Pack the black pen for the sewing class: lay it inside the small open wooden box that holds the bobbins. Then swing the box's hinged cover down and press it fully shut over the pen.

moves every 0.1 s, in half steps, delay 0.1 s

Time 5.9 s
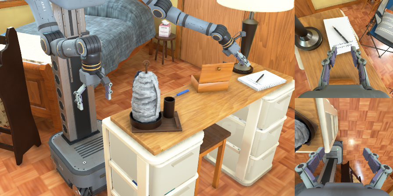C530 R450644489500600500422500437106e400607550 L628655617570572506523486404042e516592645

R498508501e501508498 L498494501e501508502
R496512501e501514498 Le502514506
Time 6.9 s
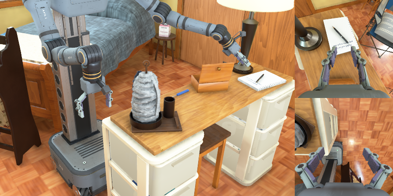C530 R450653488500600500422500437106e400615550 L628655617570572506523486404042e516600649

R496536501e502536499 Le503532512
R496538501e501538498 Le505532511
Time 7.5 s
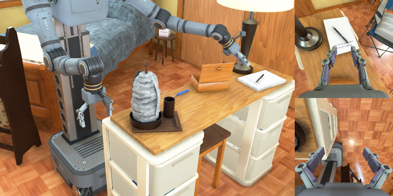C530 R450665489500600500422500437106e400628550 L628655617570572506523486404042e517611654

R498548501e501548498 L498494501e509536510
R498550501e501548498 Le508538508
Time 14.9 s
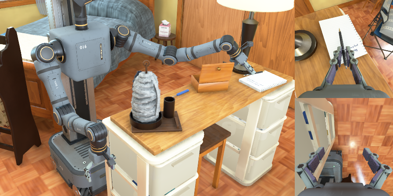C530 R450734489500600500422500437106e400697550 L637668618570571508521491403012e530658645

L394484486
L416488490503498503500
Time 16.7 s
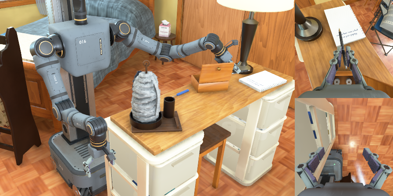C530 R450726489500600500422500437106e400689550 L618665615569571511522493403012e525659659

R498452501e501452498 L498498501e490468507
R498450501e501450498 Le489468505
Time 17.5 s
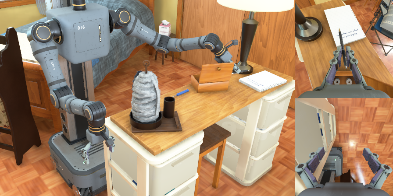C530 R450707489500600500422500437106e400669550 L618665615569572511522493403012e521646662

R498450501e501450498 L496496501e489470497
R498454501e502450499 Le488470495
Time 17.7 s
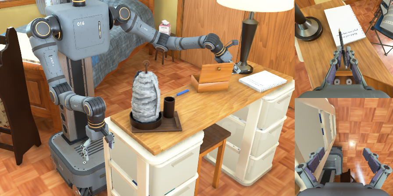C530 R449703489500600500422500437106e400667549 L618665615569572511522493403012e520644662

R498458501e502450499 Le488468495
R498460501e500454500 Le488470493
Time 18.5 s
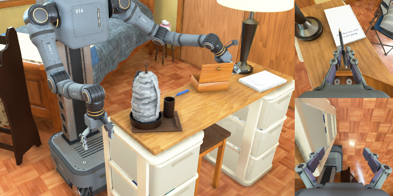C530 R450690489500600500422500437106e400653550 L618665615569572511522493403012e517635661

hold
hold
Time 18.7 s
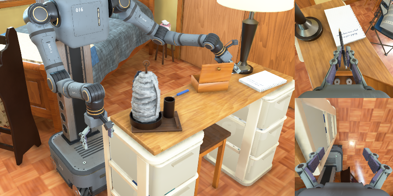C530 R450689489500600500422500437106e400652550 L618665615569572511522493403012e516634661

hold
L472494495
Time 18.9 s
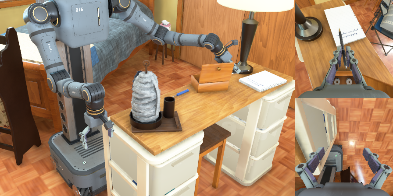C530 R450689489500600500422500437106e400652550 L618665615569572511522493403012e516634661

L445492490502502501500
L414492483503502503500
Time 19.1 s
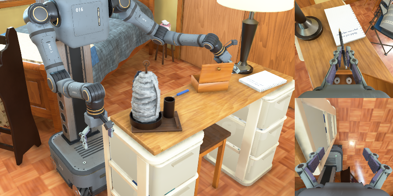C530 R450689489500600500422500437106e400652550 L616665615569572511522493403012e516634662

L398490477505502505500
L387492474
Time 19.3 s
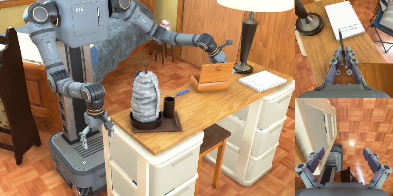C530 R450689489500600500422500437106e400652550 L608665613569572511521494402012e514635665

L384494472505500503500
L384496472505500503500
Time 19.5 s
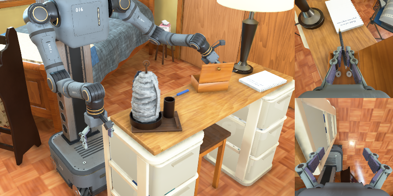C530 R450689489500600500422500437106e400652550 L595664610568572512521496402012e510638669

L391496475506500500500
L407496478
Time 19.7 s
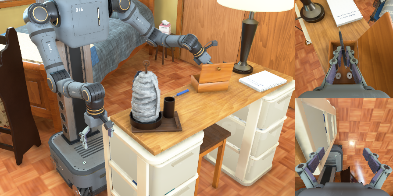C530 R450689489500600500422500437106e400652550 L587664608568572512520498402012e508640669

L427498483504498501500
L458498491
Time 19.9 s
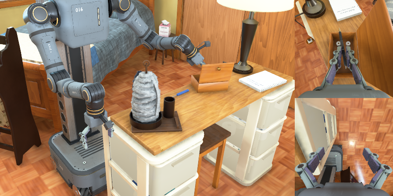C530 R450689489500600500422500437106e400652550 L579664606568572513520499402012e503644668

L481498497
L496496499500500500500
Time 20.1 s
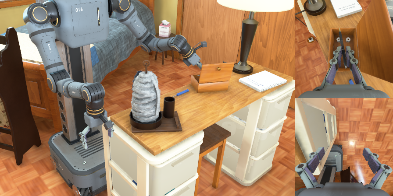C530 R450689489500600500422500437106e400652550 L575664605568572515521500402012e500647665

hold
L498498501
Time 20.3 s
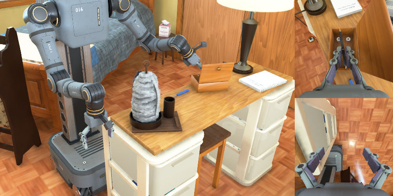C530 R450689489500600500422500437106e400652550 L575664605568572515521500402012e500647665

L498498501500502500500
L499504502500508500500
L501512502500516500500
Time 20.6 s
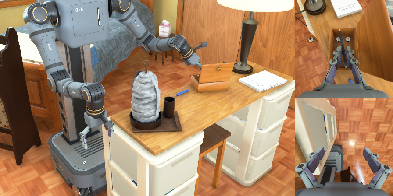C530 R450689489500600500422500437106e400652550 L575664605568572514521500402012e500647665

L501526504500520500500
L501538502500520500500
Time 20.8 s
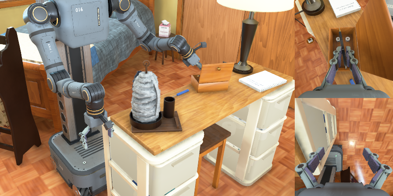C530 R450689489500600500422500437106e400652550 L575665605568572512517500401012e500646668

L498548501
L498550501
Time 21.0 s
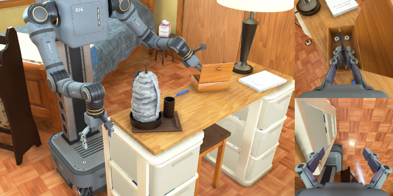C530 R450689489500600500422500437106e400652550 L575668605569572507510500401012e500645672

L498546501
L498540501500502500500
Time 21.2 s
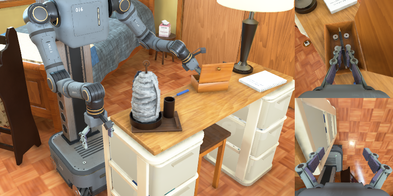C530 R450689489500600500422500437106e400652550 L575673605569572506508500400012e498646673

L498528501
L496520501500502500510
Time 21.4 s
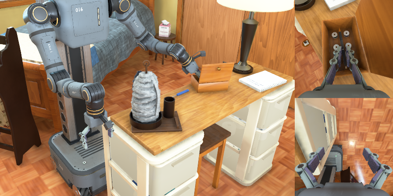C530 R450689489500600500422500437106e400652550 L576677605569572506508500400012e496647672

L498508501499500498508
hold
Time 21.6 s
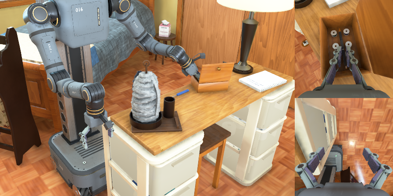C530 R450689489500600500422500437106e400652550 L575680605569572505507500400014e494648672

L498498501
hold
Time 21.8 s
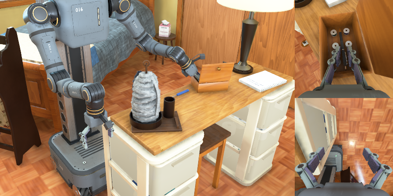C530 R450689489500600500422500437106e400652550 L576681605570572505507500400020e494649672

hold
hold
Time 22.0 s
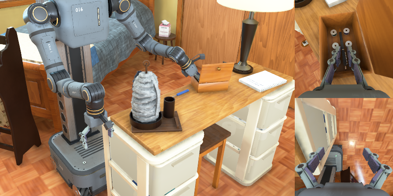C530 R450689489500600500422500437106e400652550 L575681605570572505507500400020e494649672

hold
L498476501
L498454501498500501495
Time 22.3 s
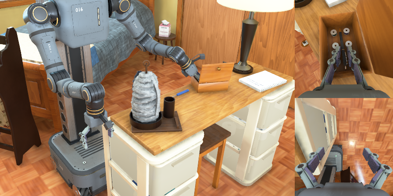C530 R450689489500600500422500437106e400652550 L575680605569572505507500400020e494648672

L504426499497500503500
L512410499495500505489
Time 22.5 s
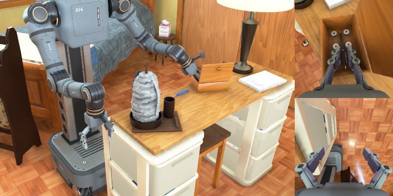C530 R450689489500600500422500437106e400652550 L575676605569572505507500400019e498645674

L526396497490502509500
L538392494485502513492
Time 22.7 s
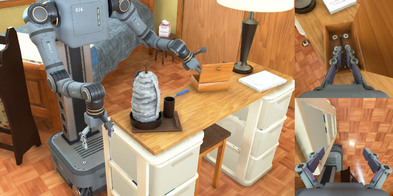C530 R450689489500600500422500437106e400652550 L576670605568573504507499400008e501643674

L550390492480502516500
L553390489476502519500
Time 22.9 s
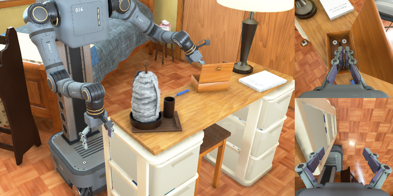C530 R450689489500600500422500437106e400652550 L580660604566575500506495400002e510634677

L553396481476502519500
L550408469478502519500
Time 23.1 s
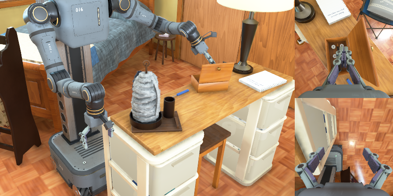C530 R450689489500600500422500437106e400652550 L585650603561579494506488401000e517623679

L544434444480502516500
L536460421483502513500
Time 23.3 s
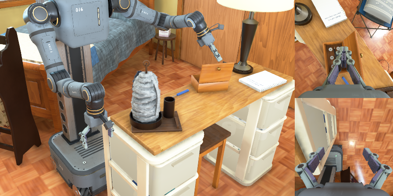C530 R450689489500600500422500437106e400652550 L590641601556582488507481402000e521620675

L526492408486502510500
L518514410490502507500
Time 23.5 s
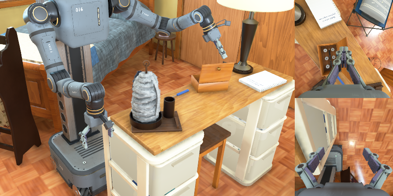C530 R450689489500600500422500437106e400652550 L594637595551584483508476403000e522625664

L510538431
L503554453496500499500
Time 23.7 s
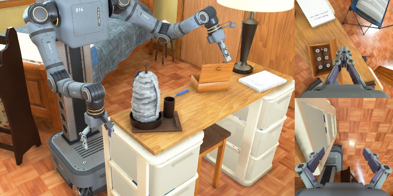C530 R450689488500600500422500437106e400652550 L596638584547585479508472404000e521630648

L501558475
L500552485499500498500
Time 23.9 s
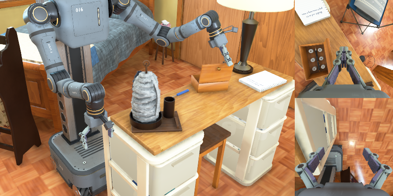C530 R450689488500600500422500437106e400652550 L597642581547585478508471405000e521632646

L498530492
hold
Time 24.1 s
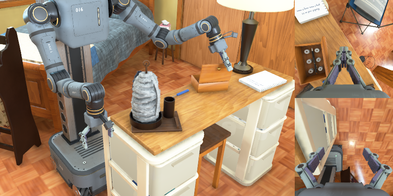C530 R450689489500600500422500437106e400652550 L597647579548585478508471405000e519634645

L496500501
hold
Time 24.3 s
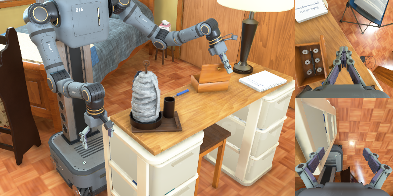C530 R450689489500600500422500437106e400652550 L597649579548585478508471405000e518634645

hold
L497498511
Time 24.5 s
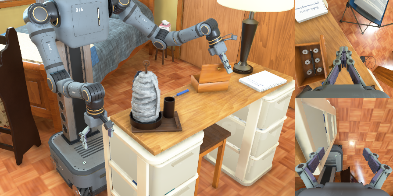C530 R450689489500600500422500437106e400652550 L597649579548585478508471405000e518634645

L494494523501500502500
L489488541503500503500
